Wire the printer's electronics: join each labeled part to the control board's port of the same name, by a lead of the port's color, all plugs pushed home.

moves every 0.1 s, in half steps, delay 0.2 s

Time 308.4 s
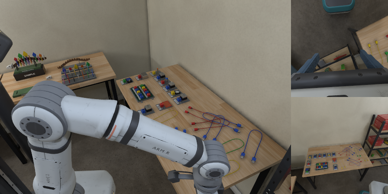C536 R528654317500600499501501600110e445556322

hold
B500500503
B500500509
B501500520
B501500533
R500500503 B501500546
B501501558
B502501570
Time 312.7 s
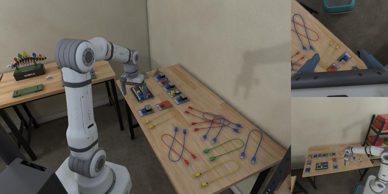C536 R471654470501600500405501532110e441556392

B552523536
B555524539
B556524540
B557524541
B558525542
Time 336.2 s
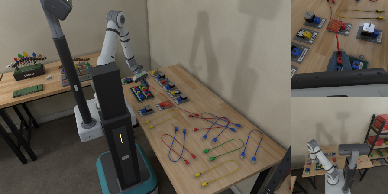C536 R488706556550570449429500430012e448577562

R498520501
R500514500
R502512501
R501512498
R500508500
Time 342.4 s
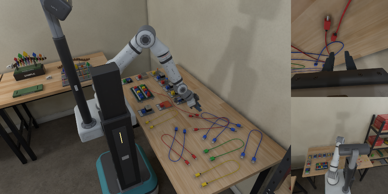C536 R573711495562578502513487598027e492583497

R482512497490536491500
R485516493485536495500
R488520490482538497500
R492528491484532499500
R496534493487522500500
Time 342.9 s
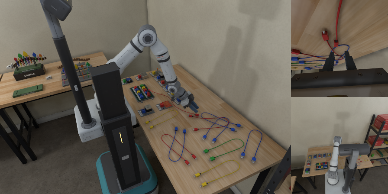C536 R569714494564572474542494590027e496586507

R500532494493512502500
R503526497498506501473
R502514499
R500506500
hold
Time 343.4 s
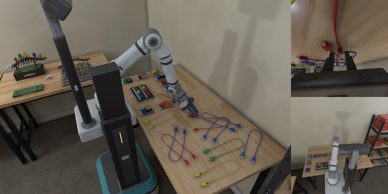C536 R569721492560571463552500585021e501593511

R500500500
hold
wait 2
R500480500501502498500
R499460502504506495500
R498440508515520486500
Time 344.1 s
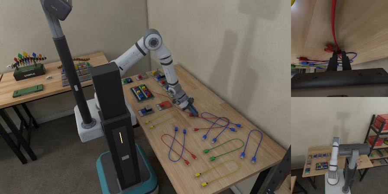C536 R569721493560571463552500585011e501593511

R492434519526536477500
R482442545536542471500
R467460574540544472500
R458474596544546472500
R453480607549548471500
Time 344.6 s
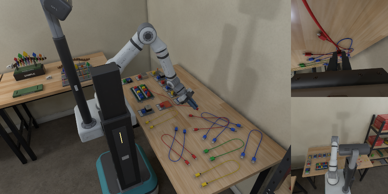C536 R566707499563568462569473567011e490582516

R449480612551550470500
R449482612551550470500
R451482613553548470500
R452482611553548470500
R450482608553548470500
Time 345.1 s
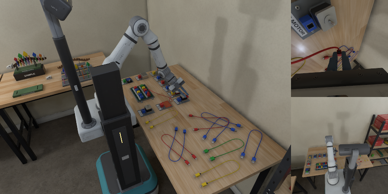C536 R554702527565567464575435513011e479578533

R453482607555546471500
R453484605555546471500
R455484601556546473500
R457484602556546475500
R457484600556546475500
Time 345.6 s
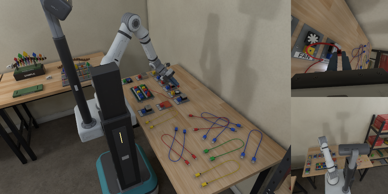C536 R541697554568566468548427451011e468576546

R458484596555546477500
R456484595556544479500
R459484592556544481500
R460488590556544481500
R462496583551542484500
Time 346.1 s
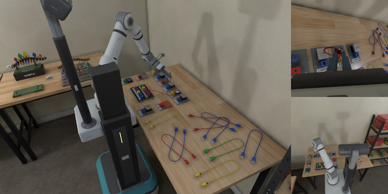C536 R530693580570566473506457410011e458576555

R468506572545540489500
R477526547536538492500
R487542523525534495500
R496546507513522498500
R499536502506510500500
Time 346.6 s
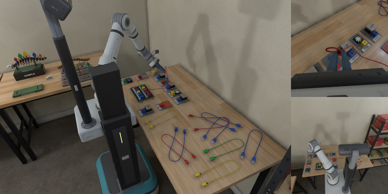C536 R522695597569568474468496405011e455582564

R501520498
hold
hold
R488510507499500502500
R477520514
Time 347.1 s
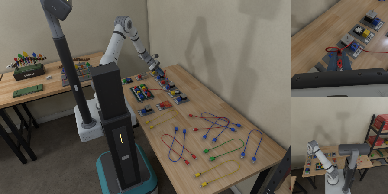C536 R522701598567569472461501408011e456585567

R479532514
R491538508
R499538502
R500532500
R498522499
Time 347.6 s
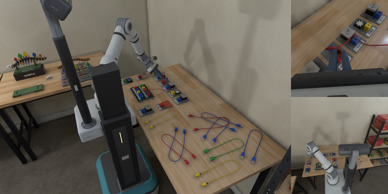C536 R519709600566570472461500408011e456590572

R500514500
R500512500
R500512500
R500510500
hold
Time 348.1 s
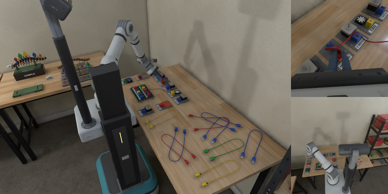C536 R518713600567569472461500408011e457593574

hold
R500512500
R500518500
R500524500
R500522500
R500522500
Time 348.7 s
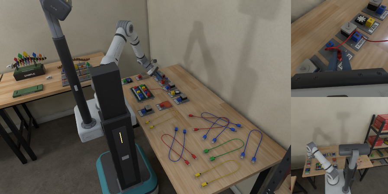C536 R518714600567569472461500408011e457594575

hold
hold
R500512500
R500504500502500507510
R500502500502500507509
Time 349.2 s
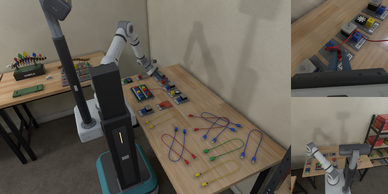C536 R518714600568568472461500408011e457595575

hold
hold
R500496500
R498480501
R494462500500498500500
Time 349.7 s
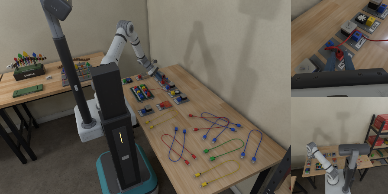C536 R518714600566570472461500408021e458594574

R491452503498492501500
R488452505493484504507
R488456507483466507500
R486462504476450511500
R488464498473442513500
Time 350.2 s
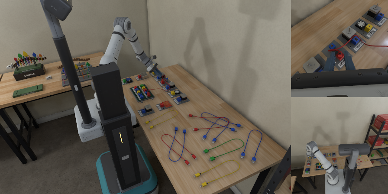C536 R516703601567570477473494404027e453585568

R492466493471440512500
R498468485469440512500
R504472478467442511500
R509478471468442509500
R512482468466442509500
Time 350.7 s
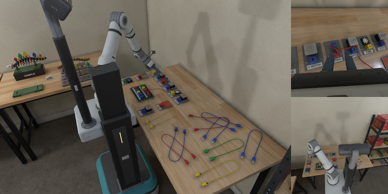C536 R515695599567574493526467409027e450575557

R515486465467442507500
R517492463467442507500
R516496461465442506500
R516496461465442504500
R518498462467442505500
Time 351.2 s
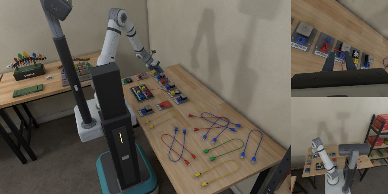C536 R518692589563578504568448448027e452568546

R519500460467442505500
R520502456467440505500
R521504452469440505500
R527508437474442509500
R530512430480446511500
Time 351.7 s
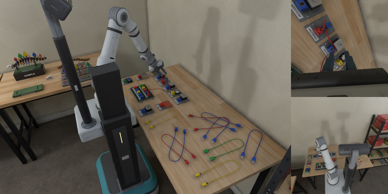C536 R523692578555583512583444506027e455565537

R523512444491466510500
R512508468502488509500
R507506483506500508500
R507506485506502508500
R505506483504502507500
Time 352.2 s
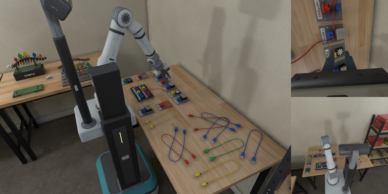C536 R528695567544588520583452530027e461565528

R503508482504502507500
R505506483504502507500
R508504486506500506500
R508504488506500506500
R507506485506502506500
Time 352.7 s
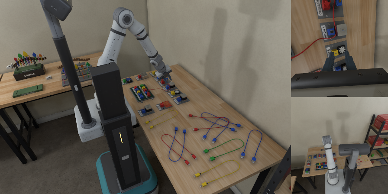C536 R529696562538590523586457527027e463565525

R507508483506502506500
R507506483506502506500
R511512470505488506500
R520524448503464505500
R528530435501446502500
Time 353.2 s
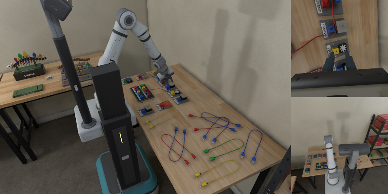C536 R531698558532590528588461527027e467566522

R526526441497438497500
R519516451495434490500
R515508458494434486500
R517506459497434482500
R518502462498436480500
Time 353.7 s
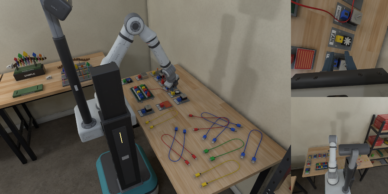C536 R537704544517590539560459569027e479572512

R516502461498436480500
R516500461498436480500
R515500463498436480500
R515500463498436479500
R515500463498436479500
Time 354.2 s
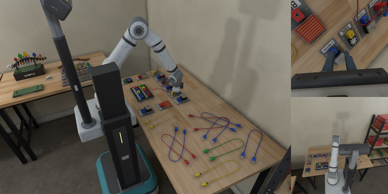C536 R541704533508589545505455589027e484575505

R515500463500438479500
R513502464500438479500
R514500462503436478500
R514500462503436478500
R515500463502438480500
